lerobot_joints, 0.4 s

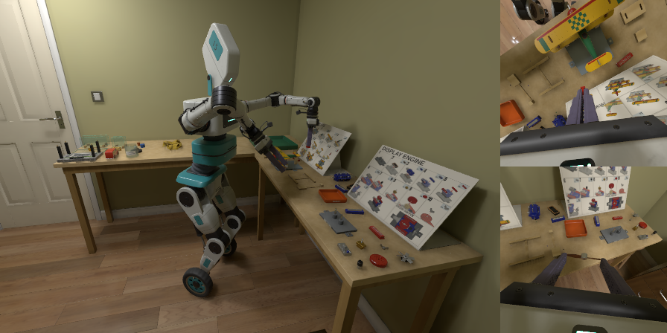R joints 119 31 -122 136 -132 71 -68, 466 -107 164, 70 6 -71, 9 -100 0, 83. L joints 105 46 -102 78 -79 91 42, 537 314 173, 0 0 -100, -19 98 0, 3. Torso joints 341. Base. Camera 659 -1133 563, -31 88 -36, 94 34 2
{"right_j1.pos": 118.9, "right_j2.pos": 31.4, "right_j3.pos": -122.3, "right_j4.pos": 136.5, "right_j5.pos": -131.7, "right_j6.pos": 71.4, "right_j7.pos": -68.4, "right_grip.pos": 65, "left_j1.pos": 105.4, "left_j2.pos": 46.3, "left_j3.pos": -102.2, "left_j4.pos": 78.5, "left_j5.pos": -79.4, "left_j6.pos": 91.4, "left_j7.pos": 42.0, "left_grip.pos": 2, "t1.pos": 340.6, "forward.pos": 0.0, "left.pos": 0.0, "turn_left.pos": 0.0}

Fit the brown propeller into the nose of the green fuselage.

{"right_j1.pos": 118.9, "right_j2.pos": 31.5, "right_j3.pos": -122.3, "right_j4.pos": 136.6, "right_j5.pos": -131.9, "right_j6.pos": 71.4, "right_j7.pos": -68.3, "right_grip.pos": 60, "left_j1.pos": 105.5, "left_j2.pos": 46.2, "left_j3.pos": -102.2, "left_j4.pos": 78.5, "left_j5.pos": -79.5, "left_j6.pos": 91.6, "left_j7.pos": 42.0, "left_grip.pos": 0, "t1.pos": 340.6, "forward.pos": -11.5, "left.pos": -0.8, "turn_left.pos": 11.8}
